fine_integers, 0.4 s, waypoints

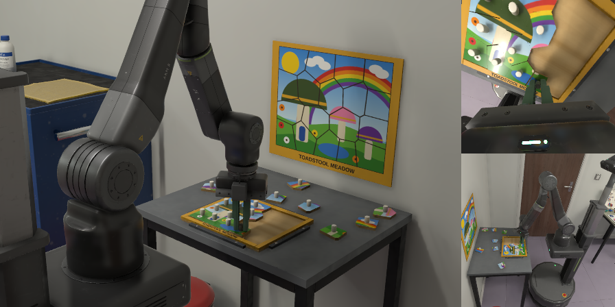R 412 -39 830, 0 0 -100, 53 -85 0, 10. Base. Camera -597 -908 1454, 70 63 -32, 67 -74 1
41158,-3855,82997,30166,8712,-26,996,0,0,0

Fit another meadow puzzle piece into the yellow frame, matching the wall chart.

40958,-3642,82708,30164,8711,-20,2695,4,3,2
